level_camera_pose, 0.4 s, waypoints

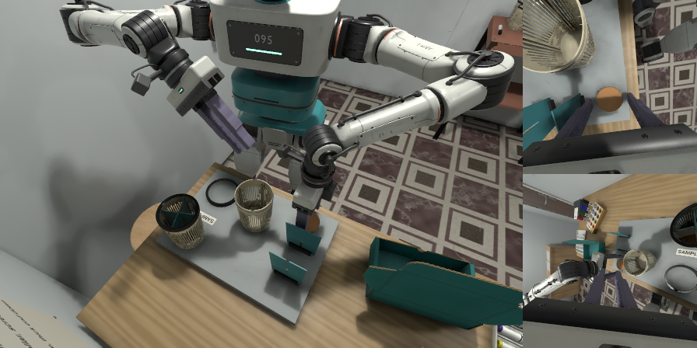R -50 383 401, 62 71 -35, -61 71 35, 24. L 101 613 362, 0 100 0, 50 0 87, 82. Base. Camera 664, -3 77 64, 100 3 0
R487596350562571465439571535024 L525653340500600500550500587082 B500500500

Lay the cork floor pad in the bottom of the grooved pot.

R485596348 L525653340498600501550501587050
